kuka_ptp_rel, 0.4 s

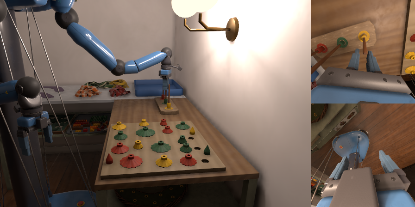R joints 5 -38 143 0 -105 0, 201 -227 891, 0 0 -100, -8 -100 0, 94. L joints 34 38 73 0 -111 141, 547 526 967, 0 0 -100, -9 -100 0, 24. Torso joints 713. Base. Camera 794 -830 1276, -22 93 -29, 97 23 1

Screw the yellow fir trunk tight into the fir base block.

R: PTP_REL {A1 -0.03, A2 -0.17, A3 0.11, A4 0.00, A5 0.11, A6 0.03}
L: PTP_REL {A1 -1.10, A2 2.59, A3 -4.75, A4 0.20, A5 2.59, A6 2.15}
L: GRIP(0.4)
